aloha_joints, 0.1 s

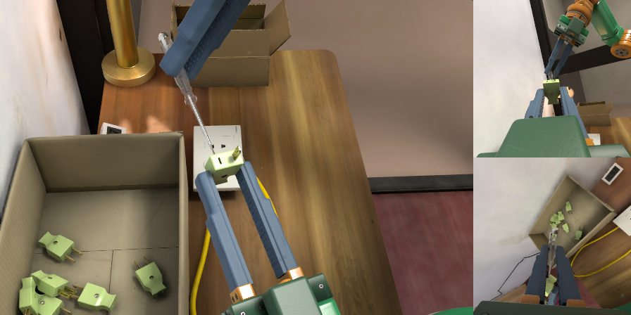R joints 96 47 -51 103 84 -98 -72, 445 -150 307, 56 26 -79, -63 -48 -61, 12. L joints 15 -2 -4 102 96 -62 -76, 411 -46 262, 31 -90 32, -92 -37 -13, 25. Torso joints 414. Camera 423 257 642, -4 -66 -75, -100 5 1
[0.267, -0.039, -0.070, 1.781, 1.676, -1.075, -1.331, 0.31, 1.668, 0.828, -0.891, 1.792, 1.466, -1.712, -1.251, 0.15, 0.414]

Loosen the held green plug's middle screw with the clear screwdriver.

[0.268, -0.049, -0.057, 1.783, 1.663, -1.091, -1.852, 0.00, 1.666, 0.832, -0.889, 1.799, 1.468, -1.712, -1.248, 0.00, 0.414]
